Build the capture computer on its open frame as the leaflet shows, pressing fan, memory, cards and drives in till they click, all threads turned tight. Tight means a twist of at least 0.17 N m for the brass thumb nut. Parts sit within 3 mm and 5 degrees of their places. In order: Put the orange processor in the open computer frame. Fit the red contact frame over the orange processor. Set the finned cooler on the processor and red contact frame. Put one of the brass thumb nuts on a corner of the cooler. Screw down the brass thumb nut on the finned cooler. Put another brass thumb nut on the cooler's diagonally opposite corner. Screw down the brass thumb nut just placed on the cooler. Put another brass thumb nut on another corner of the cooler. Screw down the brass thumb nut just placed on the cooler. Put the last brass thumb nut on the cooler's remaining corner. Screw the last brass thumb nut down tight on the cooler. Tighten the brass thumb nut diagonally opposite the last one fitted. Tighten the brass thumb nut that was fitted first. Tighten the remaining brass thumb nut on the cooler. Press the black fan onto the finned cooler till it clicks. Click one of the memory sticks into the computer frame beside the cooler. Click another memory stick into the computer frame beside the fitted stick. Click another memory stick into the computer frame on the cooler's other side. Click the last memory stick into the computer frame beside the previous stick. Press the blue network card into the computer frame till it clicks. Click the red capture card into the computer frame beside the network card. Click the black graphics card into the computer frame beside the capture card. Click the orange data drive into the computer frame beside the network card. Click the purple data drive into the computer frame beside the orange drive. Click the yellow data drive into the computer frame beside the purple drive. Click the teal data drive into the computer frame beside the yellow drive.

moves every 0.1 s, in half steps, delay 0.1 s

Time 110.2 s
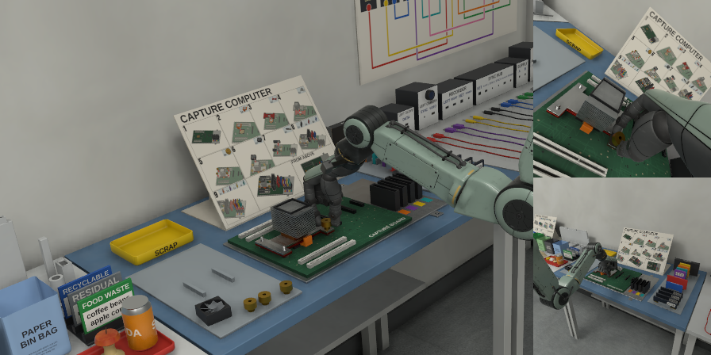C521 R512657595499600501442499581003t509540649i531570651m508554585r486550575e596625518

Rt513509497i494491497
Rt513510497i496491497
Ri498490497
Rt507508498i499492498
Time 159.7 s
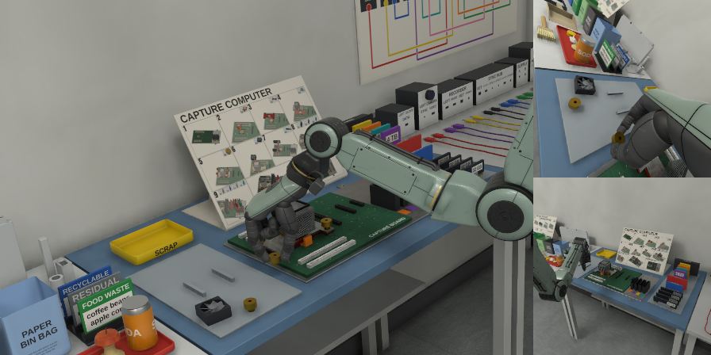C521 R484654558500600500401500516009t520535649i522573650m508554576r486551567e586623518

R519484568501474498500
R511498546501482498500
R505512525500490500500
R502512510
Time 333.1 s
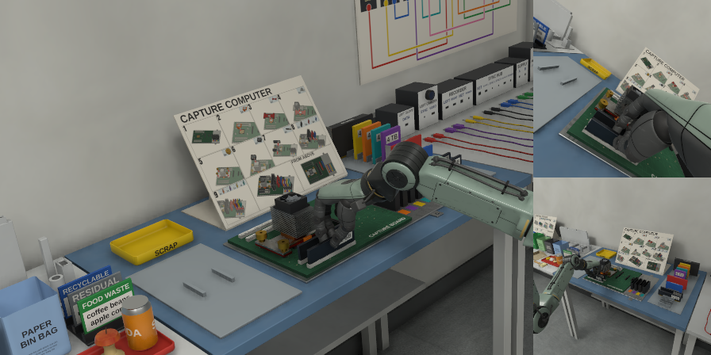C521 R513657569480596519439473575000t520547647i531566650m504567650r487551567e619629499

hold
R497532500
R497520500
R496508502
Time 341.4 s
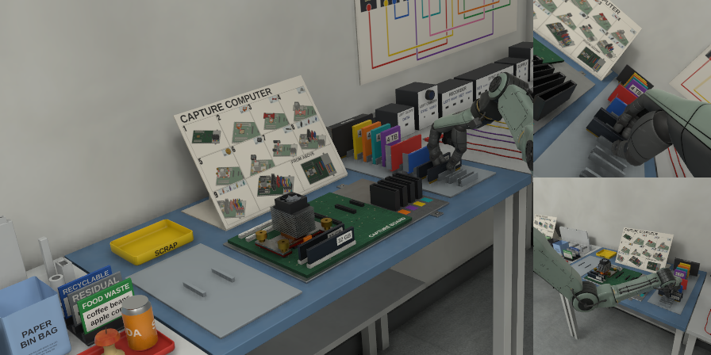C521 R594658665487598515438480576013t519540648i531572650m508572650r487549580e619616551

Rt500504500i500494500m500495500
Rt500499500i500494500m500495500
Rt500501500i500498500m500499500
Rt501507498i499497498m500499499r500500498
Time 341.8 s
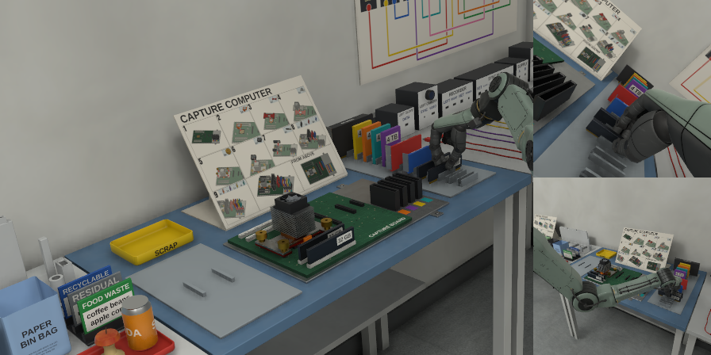C521 R594658665487598515438480576005t519543649i531566651m508567650r487549580e619616551

Rt501514495i498495497m500497497r500500496
R500500500t502516495i498493497m500495497
Rm499494497r500500496
Ri498492497r500500497
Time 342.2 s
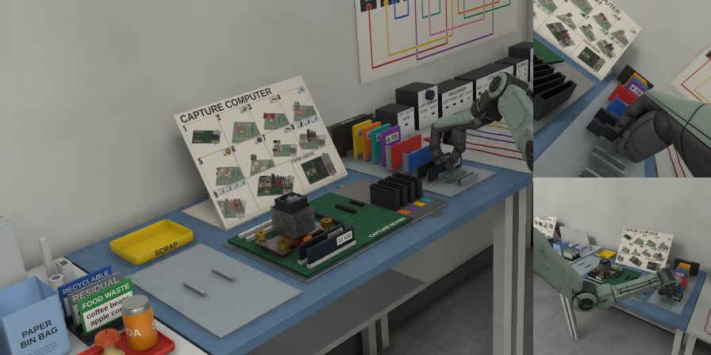C521 R594658665487598515438480576002t520545648i531566650m508567649r487549577e619616551

Rr500500497
Rr500501497
R500498500
R499492502495500496500r500501497
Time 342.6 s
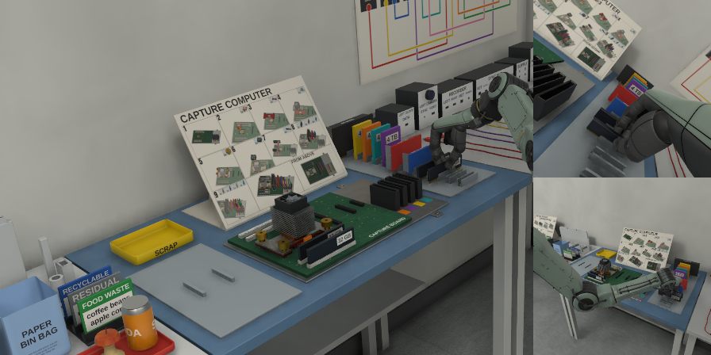C521 R594658665487598515438480576002t519545648i530566650m508567649r487549573e619616551

R497482503492500494500
R497466503491500492500r500501497
R497452500491500492500
R491440498
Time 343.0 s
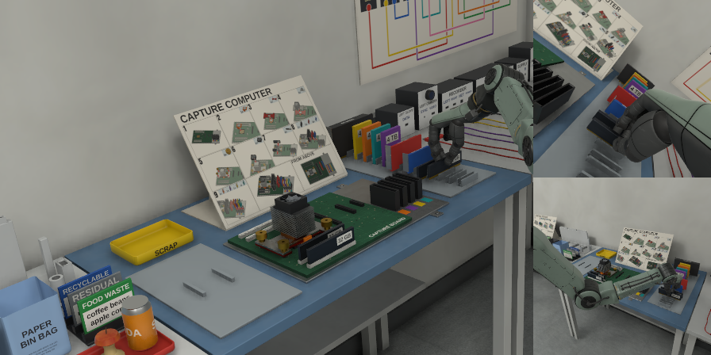C521 R594654665491599511437486576002t519545648i530566650m508567649r487550569e619614554

R482440490
R461460478498500499500
R437482469
R418496461
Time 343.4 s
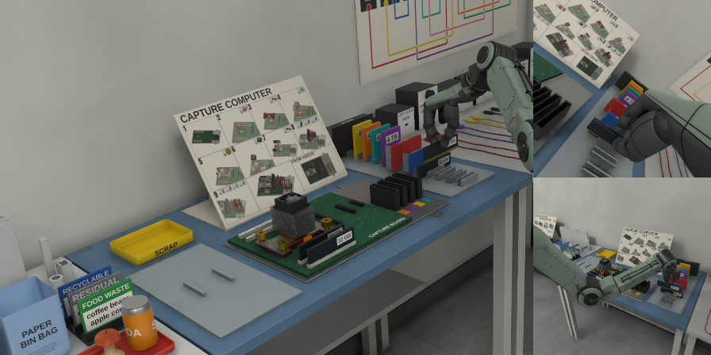C521 R589643663493599508437489577002t519545648i530566650m508567649r487551568e617613555

R408498455498498499500
R405500452
R403500454497500500500
R405502452
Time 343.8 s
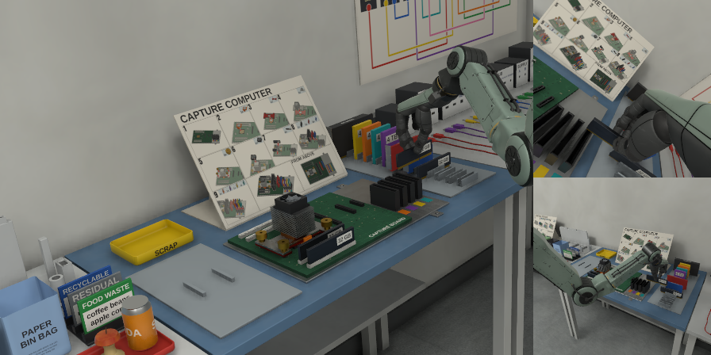C521 R570642653494600508436490576002t519545648i530566650m508567649r487551568e609617549

R405500452
R405500452498498499500
R403500454
R403500454
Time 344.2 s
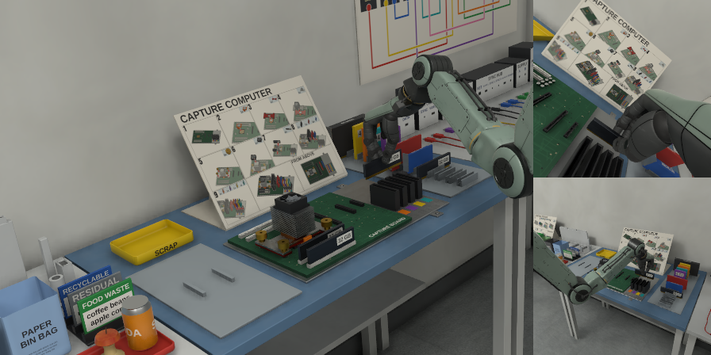C521 R549642642495600506436492576002t519545648i530566650m508567649r487551568e602618543

R403500451
R405500452t501513496r500501499
R405500452497500500500
R405500452
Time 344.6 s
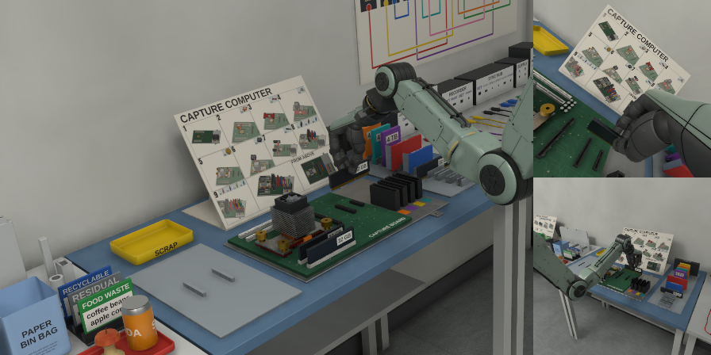C521 R527643632495600506436492576002t519545648i530566650m508567649r487551568e594619539

R405500452498498499500
R405500452
R403500454
R405500452
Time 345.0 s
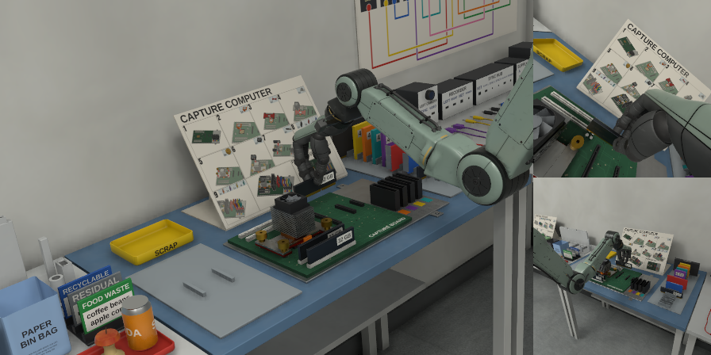C521 R506643621496600505435494576002t519545648i530566650m508567649r487552567e584616538

R408500455
R418500458498500499500
R433500465
R457508480
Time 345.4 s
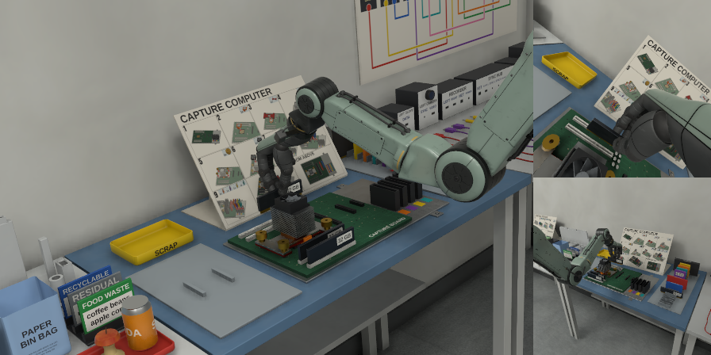C521 R486643611497600504435495576002t519545648i530566650m508567649r487552567e574612536

R479520491
R493528496
R500532500
R503522500
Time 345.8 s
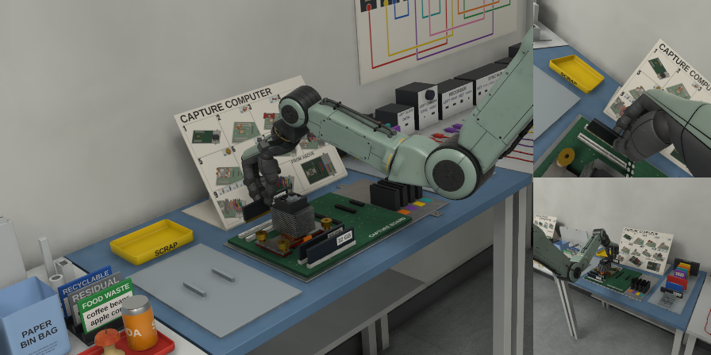C521 R479647608497600504435495576002t519545648i530566650m508567649r487552567e571611535

hold
hold
R500498500
R500500500
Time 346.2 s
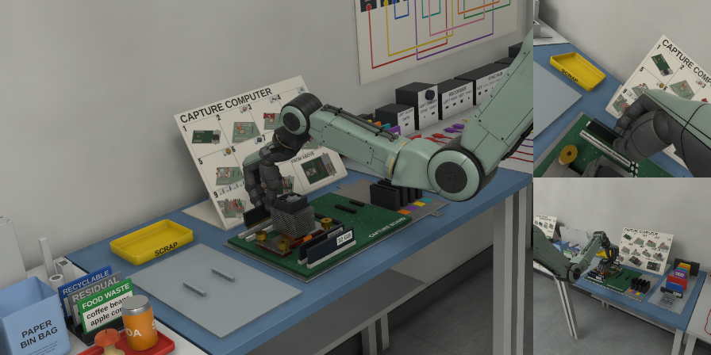C521 R480650608497600504435495576002t519545648i530566650m508567649r487552567e571612535

R500508500
R501518498500502500500
R501520498
R500516497
R500514500
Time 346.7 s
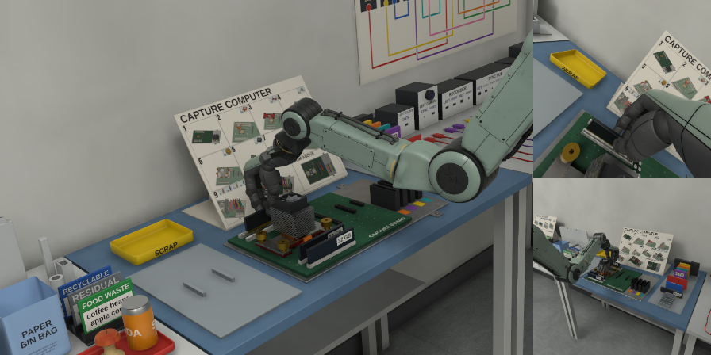C521 R480653608497600504436495577002t519545648i530566650m508567649r487552567e572612534

R500514500
R500508500
hold
hold
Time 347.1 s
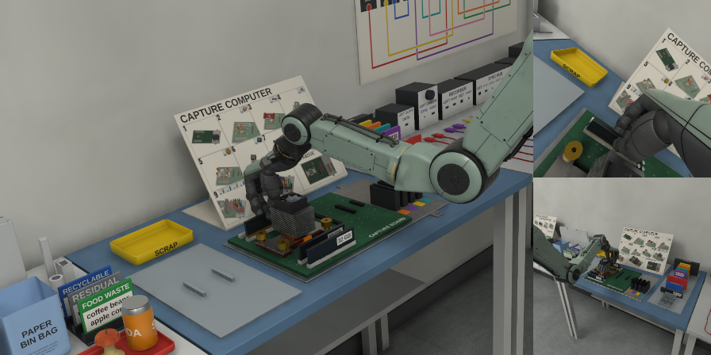C521 R480655608497600504436495577002t519545648i530566650m508567649r487552567e572612534

R501508498497500497500t503524490i498487495m500490495r500499501
R501512498495500496500t505537481i496480491m499483491
R503518500495500496500t505539479i496479490m499482490
R504524498495500496500i496478490m499481490
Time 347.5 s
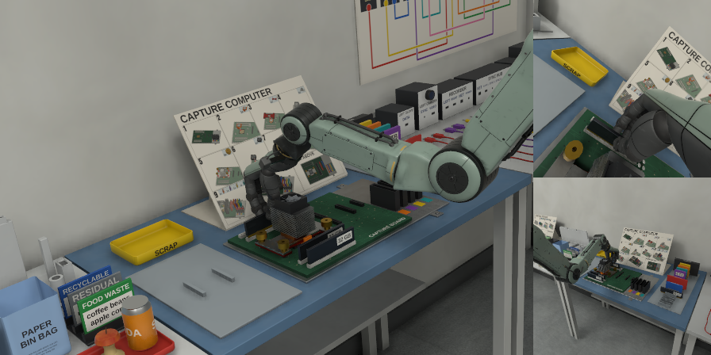C521 R480655608498600503436497577001t519547648i530566650m508567649r487551568e571612535

R503528497t505538480r500501499
R502534494i492480491
R505538497i493479490
R505542497
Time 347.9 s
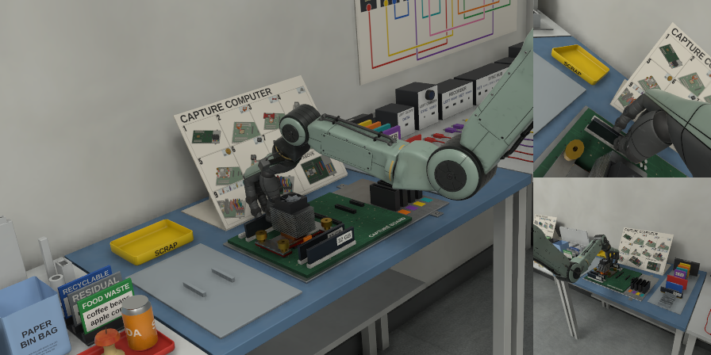C521 R479657608498600502436498577000t518547647i530566650m501566649r487552567e571611535

R506542499
hold
hold
R504520498
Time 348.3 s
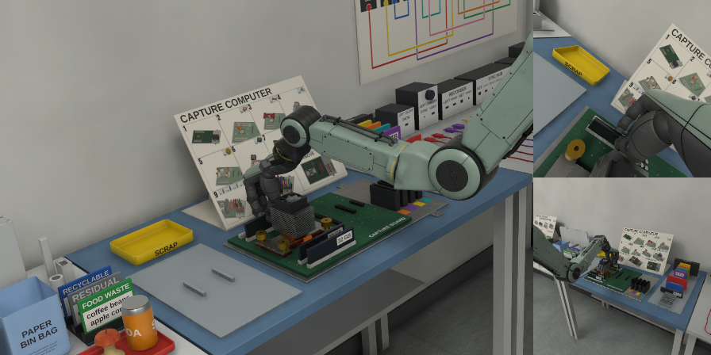C521 R479657607498600502436497577000t517547647i527566650m501567649r487552567e571611535

R504502498t506530487i499482492m505483491
R503498500t502510497i500494498m503495498
R504496501t499500500i499500500m500500499
R506494499t500500499i500501500m500501500
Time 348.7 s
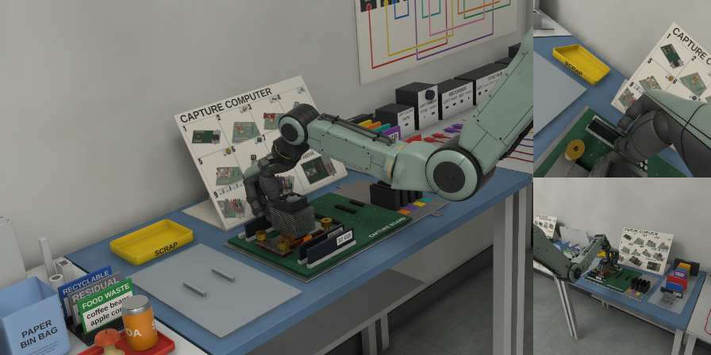C521 R480657607499600501436499577002t518546648i528567650m501567650r487552567e571612535

R503492500
R502490501
R499486502t500498500i500503499m501502499r500499503
R500484500t500498500
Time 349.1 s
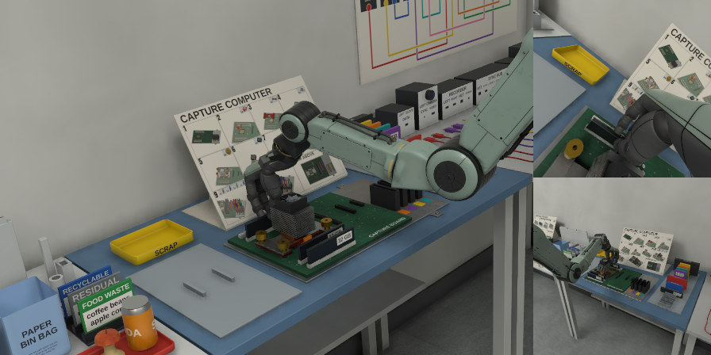C521 R480655607500600501436499577005t518544647i528568650m501569650r487552567e571611535

R500484500t500498500m501502500
R500490500t501498501i501501501m502501501r500499503
Ri502500501m504501501r500498506
Ri502500500r500499506
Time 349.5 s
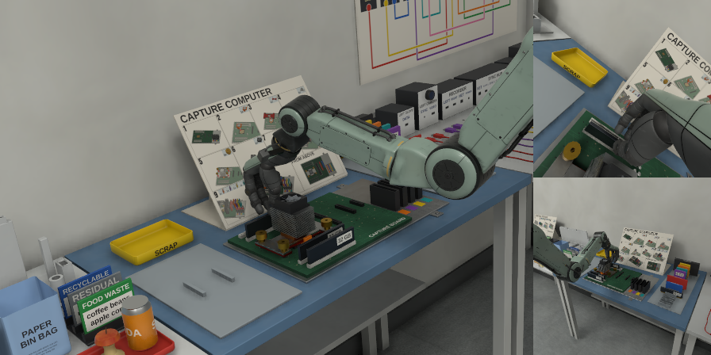C521 R480652607500600501436499577011t518542648i528572650m503571650r487550572e571611536

Rt501499501i502500500m503500500r500499506
R501496498i501501500m503501500r500499504
R506480502t501499500
R512464507
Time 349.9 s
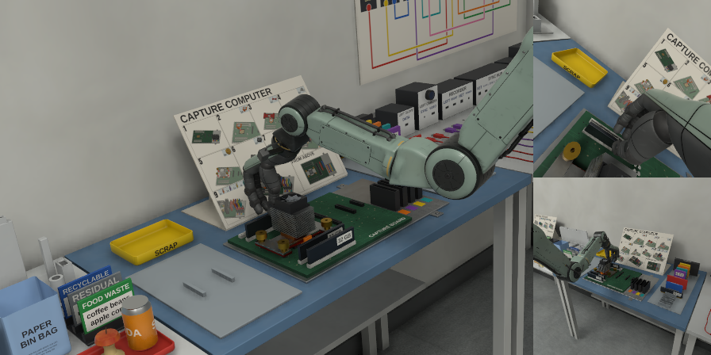C521 R480651607500600501436499577013t519540649i530572650m507572650r487548579e571611536

R532466518502500501500r500500501
R553478531
R575492541502500501500
R587500549503500503500
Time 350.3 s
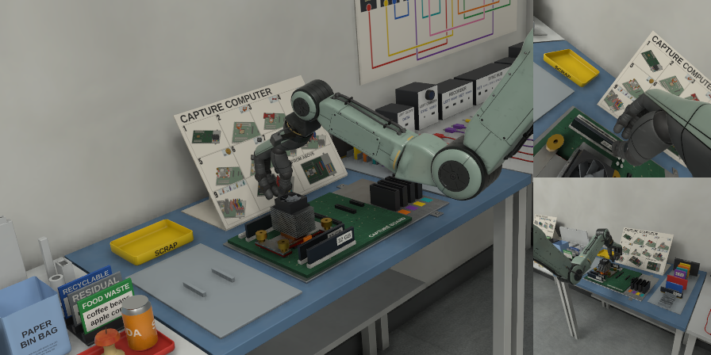C521 R489645612499600502436498577013t519540648i530572650m508572650r487548580e574612537

R592504553502500504500
R593502554503500503500
R593504554503502503500
R592504553503502503500
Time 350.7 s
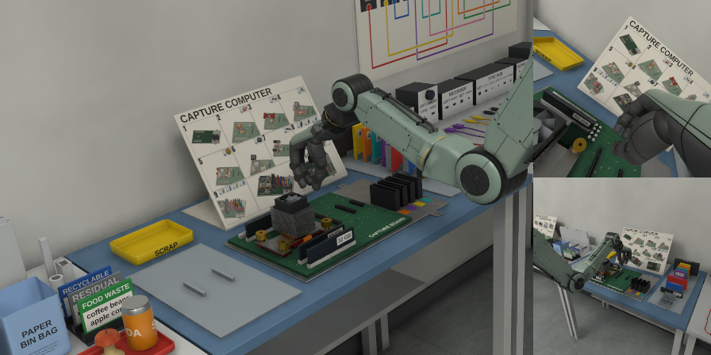C521 R509645624496600504436494577013t519540648i530572650m508572650r487548580e585616538

R592504553503500503500
R590502554504500501500
R592504553504500501500
R592504553503500503500
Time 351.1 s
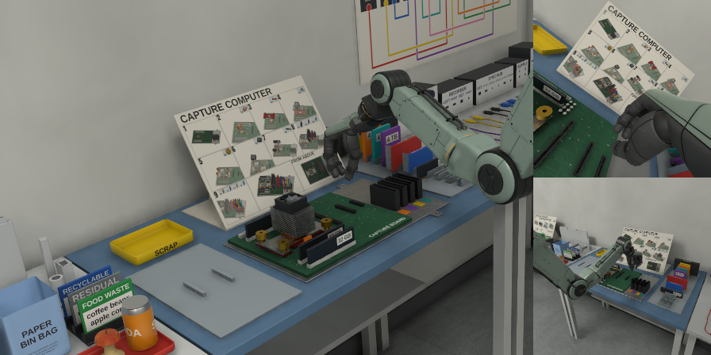C521 R529646636494600507436491577013t519540648i530572650m508572650r487548580e594618540

R592502553503500503500
R593502554503500503500
R592504553503502503500
R592502553504502501500
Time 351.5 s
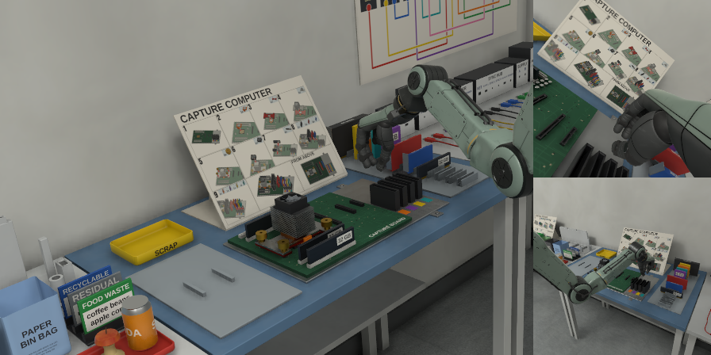C521 R550647648491599509437487576013t519540648i530572650m508572650r487548580e602618544

R592502553504500501500
R592504553503500503500
R592504553503500503500
R592502553503500503500
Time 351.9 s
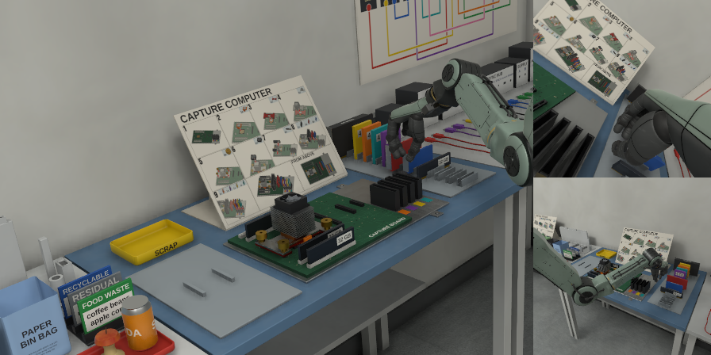C521 R570648660489599512437484576013t519540648i530572650m508572650r487548580e609616550

R583500548503502503500
R569504539504502501500
R545514527
R524520515503500500500
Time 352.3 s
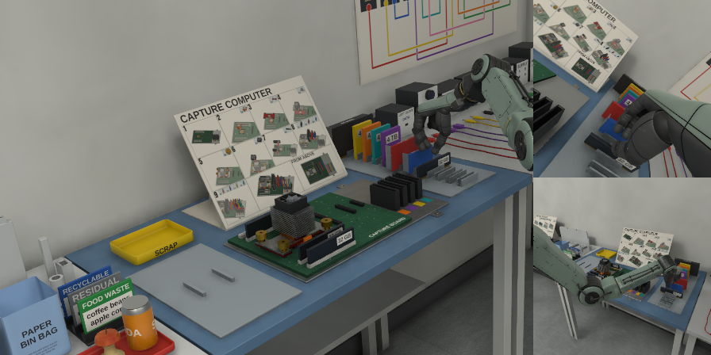C521 R587649670488598514438481576013t519540648i530572650m508572650r487548580e616612556

R509514505
R503506500
hold
hold
R499516502
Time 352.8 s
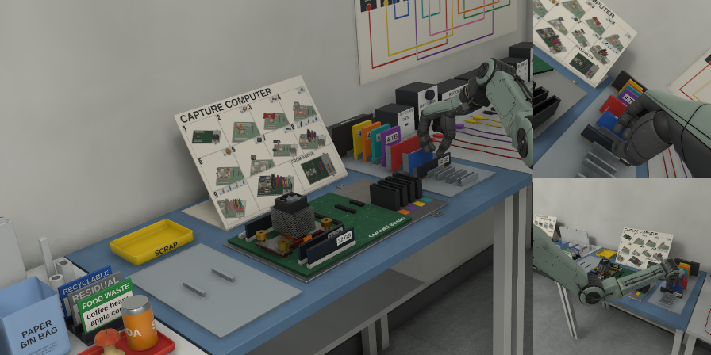C521 R589651671487598515438481576013t519540648i530572650m508572650r487548580e618612557

R497532503
R499534502502498501500
R499526502
R500514500500500500500
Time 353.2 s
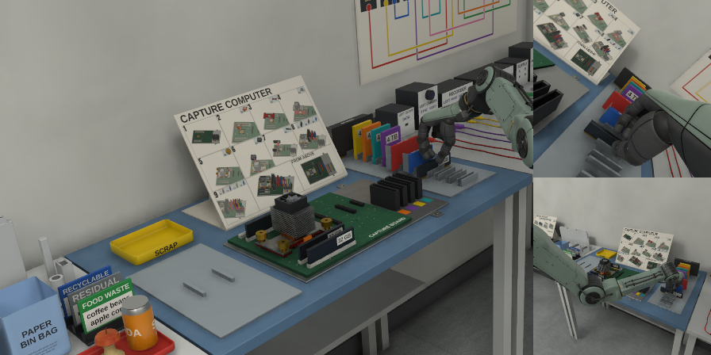C521 R589656671487598515437480575013t519540648i530572650m508572650r487548580e618612557

hold
hold
Rt500501500i500498500m500498500
Rt500504500i500494500m500495500
hold
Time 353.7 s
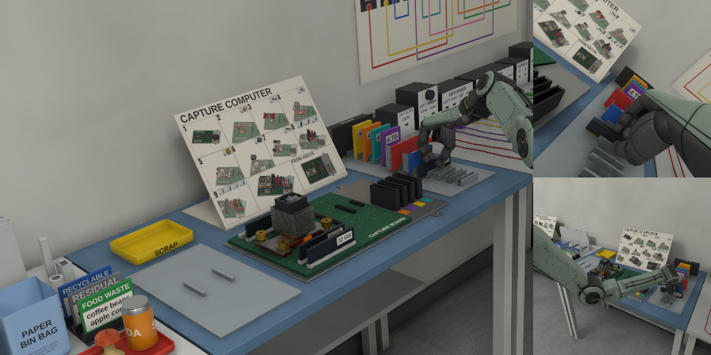C521 R589658671487598515437480575013t519540648i530572650m508572650r487548580e618612557

Rt500504500i500494500m500495500
Rt500501500i500494499m500495500
Rt500499500i500499499m500495500
Rt501506498i500497498m500498498r500500499
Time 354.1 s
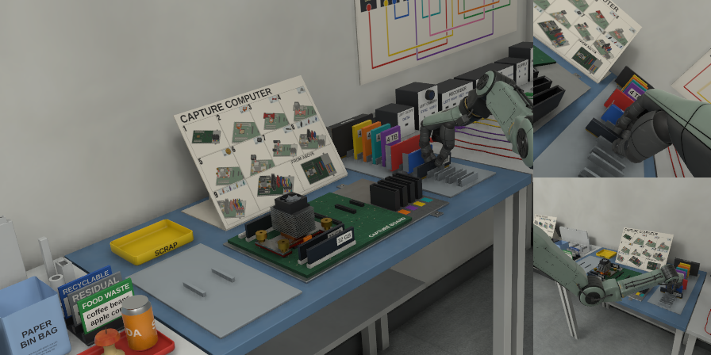C521 R589658671487598515437480575004t519543649i531566651m508566650r487548580e618612557

Rt501513496i499495498m499497497r500500497
Rt502517495i498492498m499495497r500500496
Rm499494497r500500496
Ri498492497r500500497
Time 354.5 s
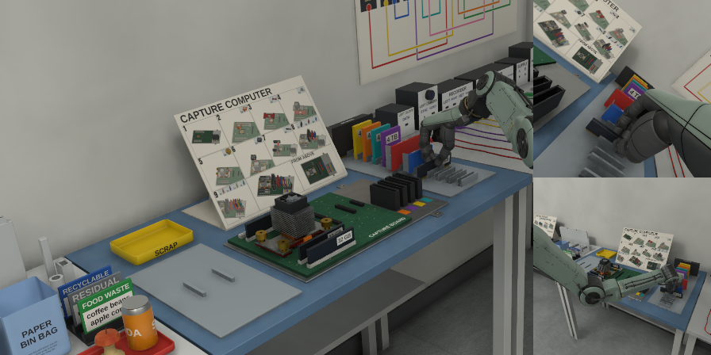C521 R589658671487598515437480575002t519544648i531565650m508566649r487548577e618612557

Rr500500497
Rr500500497
hold
R499492502495500496500r500501497
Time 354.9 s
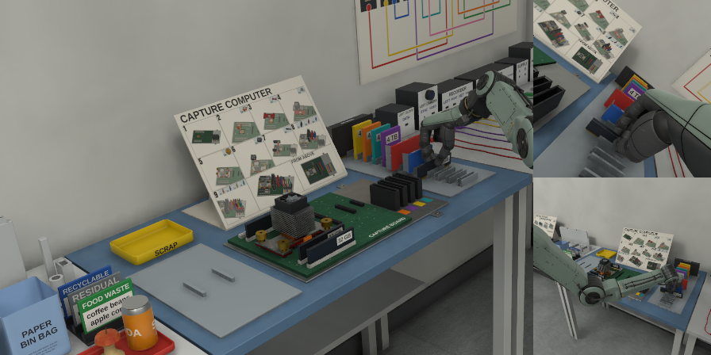C521 R589658671487598515437480575002t519544648i530565650m508566649r487548573e618612557

R499482502491500492500
R499466502491500492500r500501497
R497454500492500494500
R491442498495500496500r500501498
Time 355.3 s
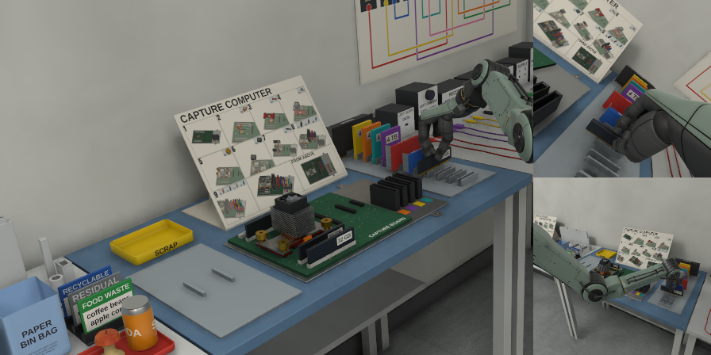C521 R589653672492599510437487576002t519544648i530565650m508566649r487550569e617610560

R482440490
R463456479498500499500
R440480469t501514495r500501499
R419494459
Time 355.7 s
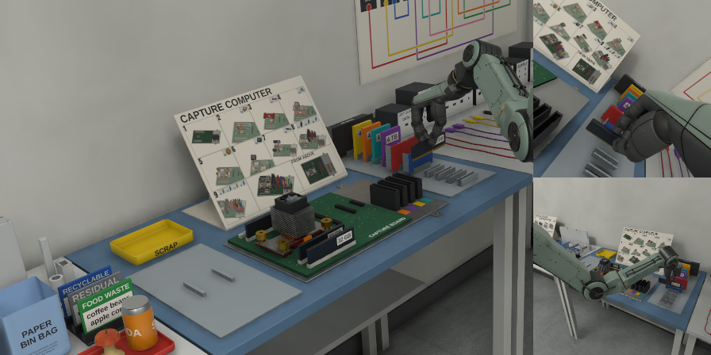C521 R583642668493599508437490577002t519544648i530565650m508566649r487551568e615609561

R409498453
R405498452
R406500451498498499500
R406500451
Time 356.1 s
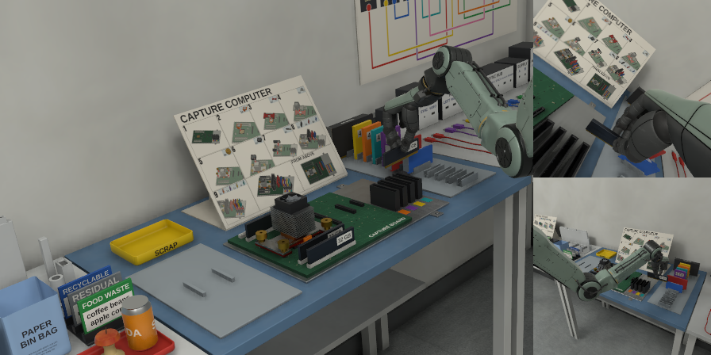C521 R563642658494599508436490576002t519544648i530565650m508566649r487551567e607613554

R406500451
R406498451
R407500452
R406500453497500500500
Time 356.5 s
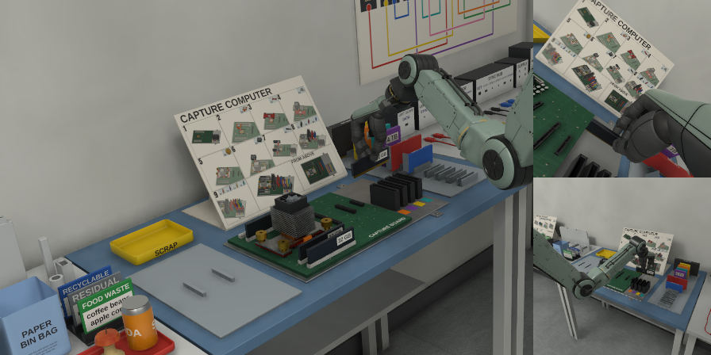C521 R542642647494600507436491576002t519544648i530565650m508566649r487551567e599616548

R406500451
R406498451
R406498451500498500500
R406498451
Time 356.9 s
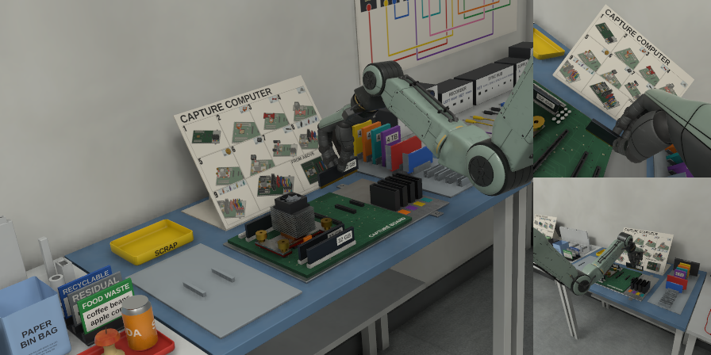C521 R521642636495600506436492576002t519544648i530565650m508566649r487551567e591616544

R406500451
R405500452
R406498453498500499500
R407498452
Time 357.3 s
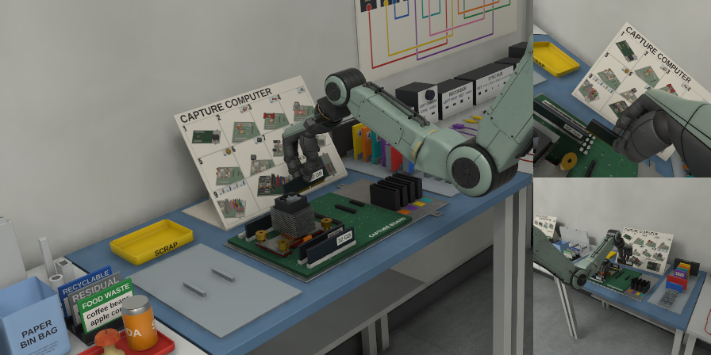C521 R500642625495600506435492576002t519544648i530565650m508566649r487551567e582614541

R409498450
R416498454
R430504463
R454520477
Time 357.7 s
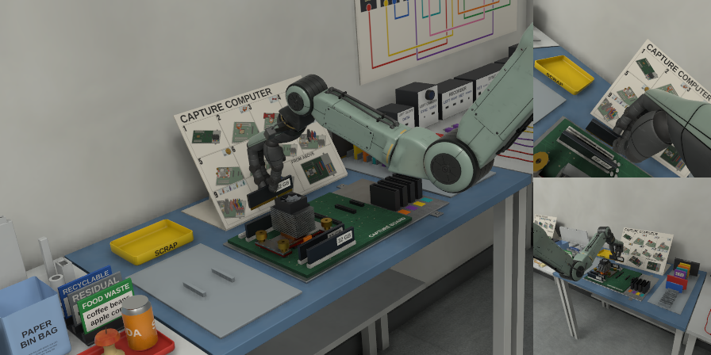C521 R481642615496600505435493576002t519544648i530565650m508566649r487551567e571610539

R476536488
R491546495
R498544499
R500526500
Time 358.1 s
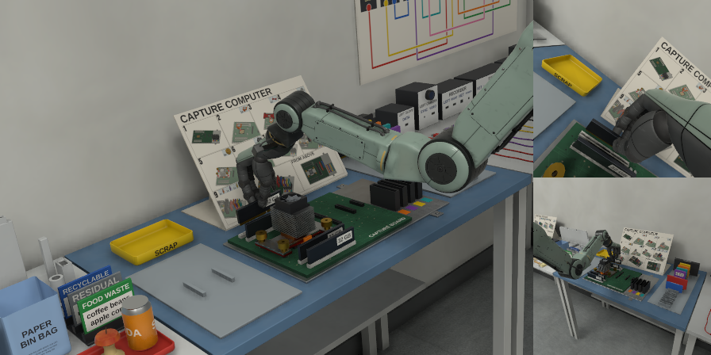C521 R476650613496600505435493576002t519544648i530565650m508566649r487551567e568609538

hold
hold
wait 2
R502506501497502500500
R502512501496502502500
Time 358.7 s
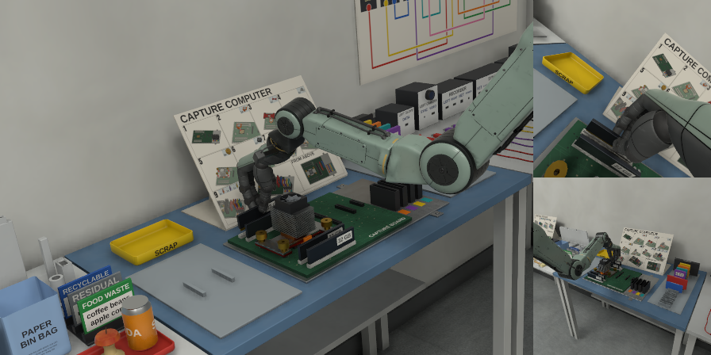C521 R476652613495600505435493576002t519544648i530565650m508566649r487551567e569609538

R502514501496502502500
R502514501
R502510501
hold
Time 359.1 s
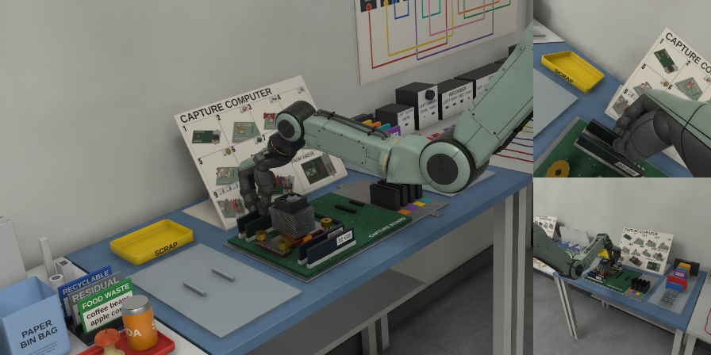C521 R475655613495600503437494577002t519544648i530565650m508566649r487551567e569609538

hold
R502508501498500499500t503525490i497487494m500490495r500500501
R502510501495500496500t505538481i496480491m499483491
R503510500494500495500t506540479i496479490m499482490
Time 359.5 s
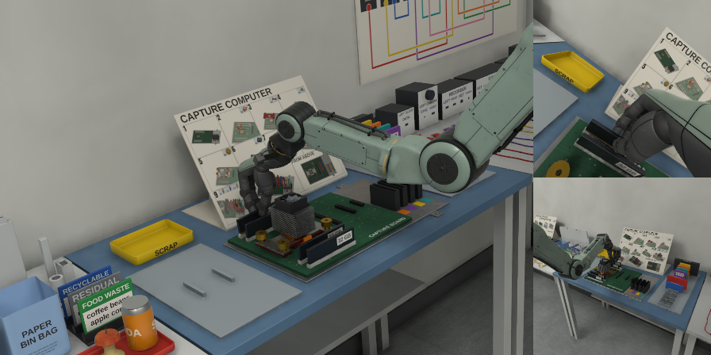C521 R475655613495600503436494577001t519545648i530565650m508565649r487551567e569609538

R503512500494500495500i495479490
R503512500494500495500i495478490
R507514504495500493500m505481490r500500499
R507520504
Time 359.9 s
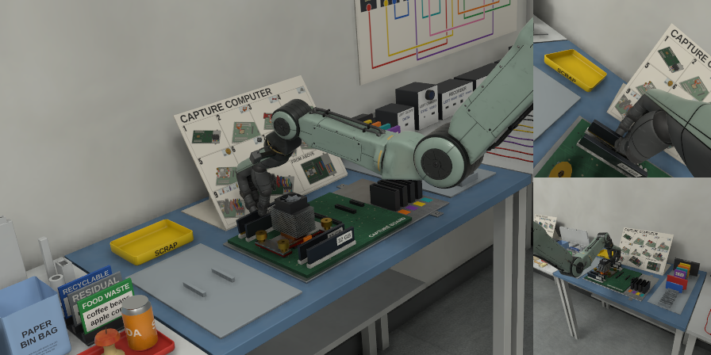C521 R475655612497600499436499577000t516546647i526565650m501565649r487551568e567607540

R506526499495502496500
R504532495
R504538495t503539480m498482490
R504544495t505539480i493479490
